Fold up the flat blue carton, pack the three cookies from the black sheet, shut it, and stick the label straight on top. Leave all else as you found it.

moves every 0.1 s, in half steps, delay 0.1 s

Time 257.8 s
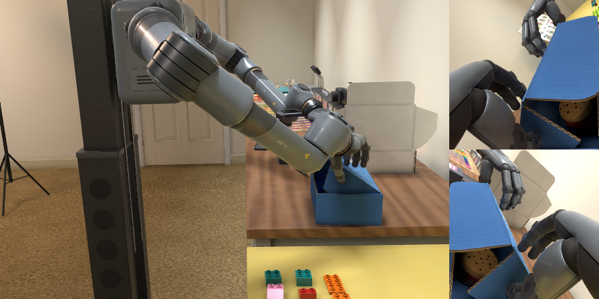C514 R568582514519591538554458573045t516517623i526578625m506579625r485579621e481512436 L575581565530588464467545583044t516482623i526421625m506422625r485421621e506522672

hold
hold
R503496505489492504500t500499500i500501500r500501500e524476503 L498478500t500501500i500501500m500499500
R505492505478484508500t500498500i500502500m500501500 L492458498502502502500t500502500i500499500m500498500r500499500
R507490505474482509500 L475450495504506511500t500504500r500498500
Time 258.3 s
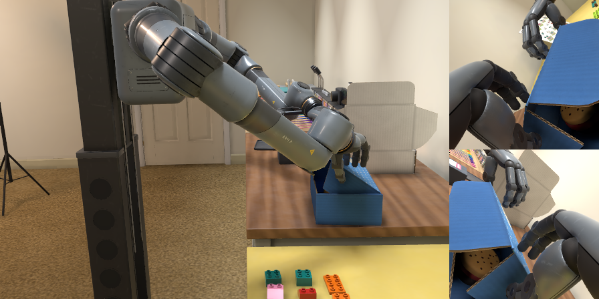C514 R569582515515594532551465579046t516516623i527579625m506579625r485579621e487507437 L574576564529589464467544583045t516483623i526422625m506421625r485421621e508517673

R505492503474484509500t500498500i500502500m500502500r500502500 L455454493506510520500
R504494503474484509500 L437460489509514524500t501504500i500498500m500498500r500498500
R504492503474482509500t501498500i500502500m500502500r500502500 L427466487511518527500i500498500
R504492503474482509500 L426478483509516526500t500504500i500497500m500497500r500498500
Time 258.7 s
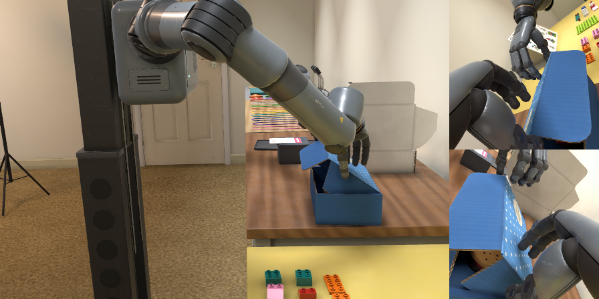C514 R570580515506599514542484589050t516514623i527582625m506581625r484581621e498494441 L560568562511594468470534589051t517487623i527419625m506419625r484419621e514495672

R505494505474484509500t500498500i500501500r500502500 L427490477507514524500m500498500
R505494505474484509500m500501500r500501500 L425508467504514519500t500503500i500497500m500497500r500497500
R505494503476484509500 L423524458504512513500t500502500
R504496501484490507500 L424536452500510508500t500503500i500497500m500498500r500497500
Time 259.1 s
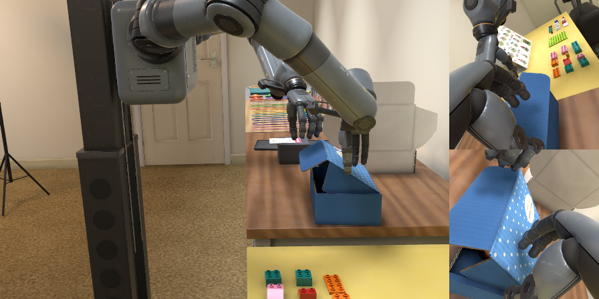C514 R571579515499600498533502594053t517513623i527584625m506582625r484582621e505487446 L546569557496596471474527593057t517490623i527417625m506416625r484417621e518487668

R500498500493496503500 L428538451498510508500m500498500
R498500500 L439532457499508506500r500498500
Ri500498500 L455522469499506504500i500499500
L475512483
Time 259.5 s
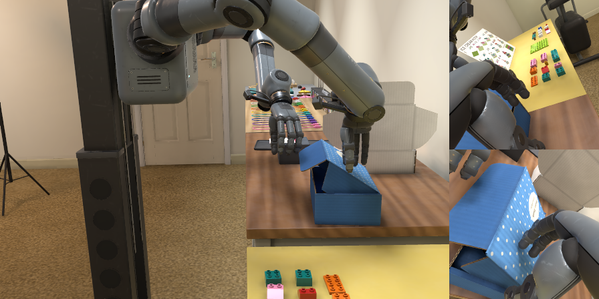C514 R571578515497600494530507595054t517513623i527584625m506582625r484582621e509485449 L530576547488595472479525594061t516492623i527414625m506414624r484414621e525496662

hold
Ri500497500
hold
L500504500
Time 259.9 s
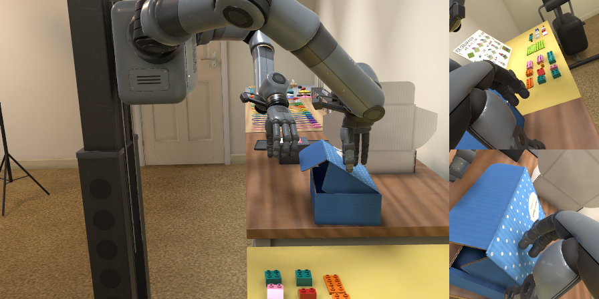C514 R571578515497600494530507595053t517513623i527583625m506582625r484582621e509485449 L529577546488595472479526594062t516492623i527414625m506414624r484414621e525497662

L502520500
L504536501
L508542502500502500500
L512542500500502498500
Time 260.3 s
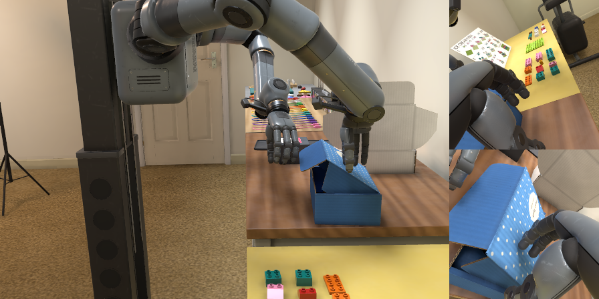C514 R571578515498600494530507595053t517513623i527582625m506582625r484582621e509485449 L530582547488595472479526594062t516492623i527414625m506414624r484414621e525501661

L521534498501500496500
L529526496501500494500
Ri500498501 L536520495502498490500
L536518493502496488500
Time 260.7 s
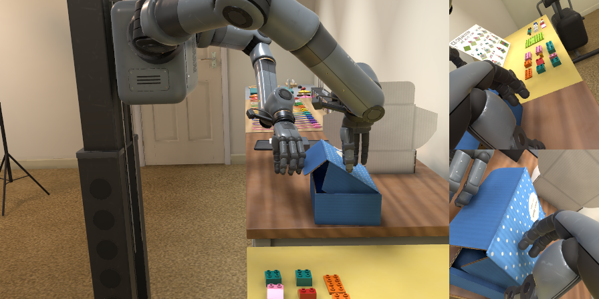C514 R571578515498600494530507595053t517513623i527582625m506582625r484582621e509485449 L535589546491596472480526595062t516492623i527414625m506414624r484414621e526507660

L534514493502496488500
L532514494503496486500
L530512494503496486500
R498504500i500499499 L525508495502496488500r500498500
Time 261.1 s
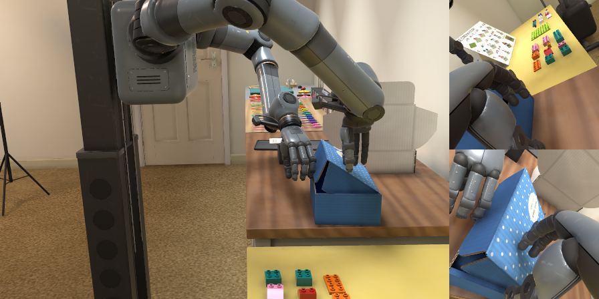C514 R571578515498600494530507595053t517513623i527582626m506582625r484582621e508485449 L543593544502597474480526595062t516492623i527414625m506414624r484415621e527511657

R498508500 L517506497502496490500
R496510501 L506504499502496490500e500504498
R494512501 L500502498502496490500
R494514501 L498500498502498492500r500498500
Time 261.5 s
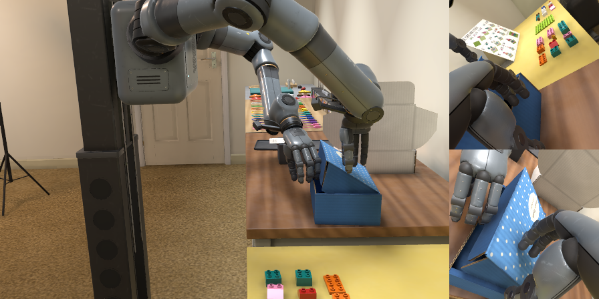C514 R571579515498600494530507595053t517513623i527581624m506582625r484582621e509485449 L546594544509597476480526595062t516492623i527414625m506414624r484414621e527512657

R494516501 L498502500502498492500
R494514501498502500500 L500502500502498490500
R494514501i500501500 L500502498502498490500r500498500
R494514501 L500502498502496492500r500497500
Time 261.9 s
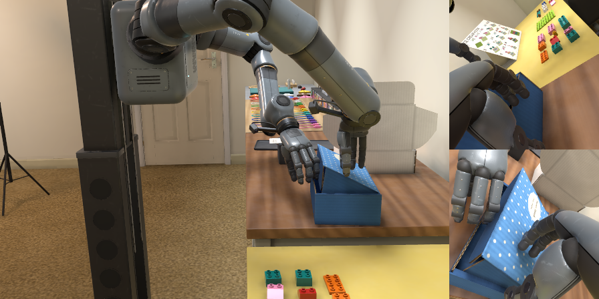C514 R569581515498600494531507595052t517513623i527581624m506582625r484582621e509486449 L545594544517596477481526595062t516492623i527414625m506414624r484414621e526514656

hold
Ri500502501
hold
Ri500502501
Ri500503500 L500498500
L484494501501498494500
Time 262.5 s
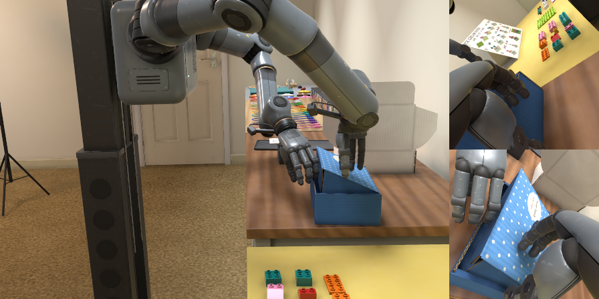C514 R569582515498600494531507595052t517513623i527581625m506582625r484582621e508486449 L545595544519596478480526595062t516492623i527414625m506414624r484414621e526514656

L464490505500496492500i500501500
Ri500503500 L460486515493492496500
R500504502 L467484522483486503500t500499500r500502500
R498514502 L478484530473482511500t500495500i500502500m500501500r500504500
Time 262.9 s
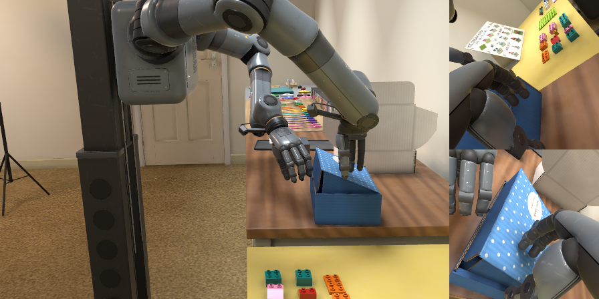C514 R569582515498600494531507595053t517513623i527582625m506582625r484582621e509486449 L540593545523595477478528593061t516492623i527415625m506414624r484412621e523516660

R494526501500500500500i500503500 L486484538468480518500t500497500i500502500m500502500r500502500
R494528501 L490486539468480518500t500497500i500502500m500501500r500503500e385550554
R496526501 L491488533470482516500t501493500i500505500m500503500
R496524501 L492492531472484517500t500499500i500501500m500501500r500503500
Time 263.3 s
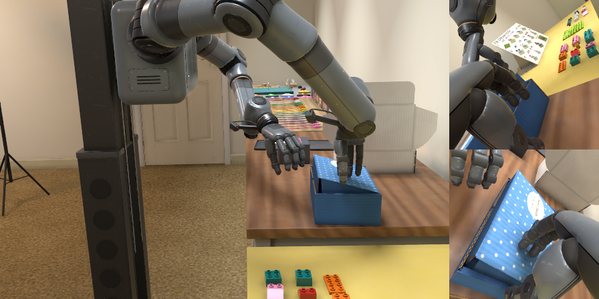C514 R568587516498600494531507595053t517513623i527583625m506582625r484582621e509489449 L536588553517589458460545580056t517489623i527417625m506415625r484415621e496529674

R498522500 L493492535473484515500t500496500i500503500m500502500
R498520500 L492492539475482515500t500502500i500501500m500502500r500502500
R500518500i500501501 L491492547475478513500i500501500m500503500r500502500
R500518500i500500501 L489490553475478511500t500501500i500501500m500502500r500502500
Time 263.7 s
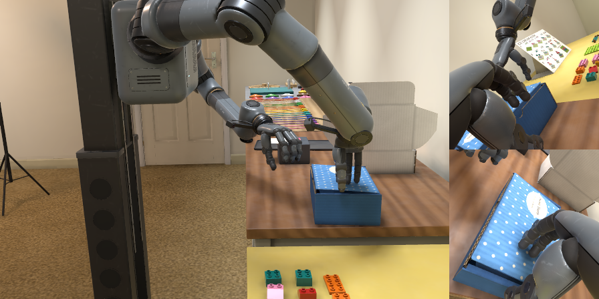C514 R567591516498600494531507595054t517513623i527583625m506582625r484582621e510491449 L534586559514583445447553566051t517486623i527420625m506417625r484417621e472540675

L489492567482476509500t500497500i500502500m500501500r500502500
R500500500t500501500m500498500r500498500 L487494577489474504500t500493500i500504500m500501500r500503500
R500488500i500498499 L486498589498474500500t500499500i500501500
R500472500t500503500m500496500r500496500 L485498597507474497500t500497500i500503500m500503500r500503500
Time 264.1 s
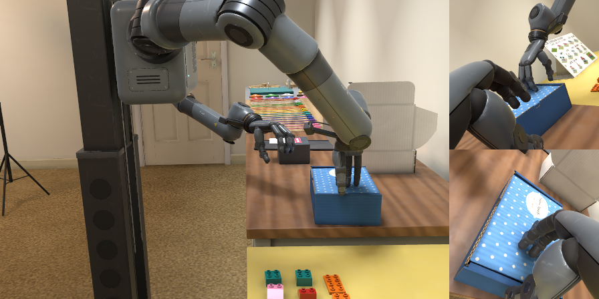C514 R567592516498600494531507595053t517513623i527583625m506581624r484581621e510492449 L532584576521576438432557546045t517483624i526422625m506419625r485420621e435541667

R507462505t500504500i500497499m500496500r500496500 L484500601509472496500t500501500i500501500m500502500
R514462511502498500500t500505500i500495500m500495500r500495500 L483500603509472494500t500499500m500501500r500502500
R530466524t500504500m500496500r500496500 L483500603512472492500t500494500i500503500m500501500e412470440
R548472536504498499500t500504500i500495500m500495500r500495500 L486500601511472494500t500499500i500502500m500504500r500502500e425474438
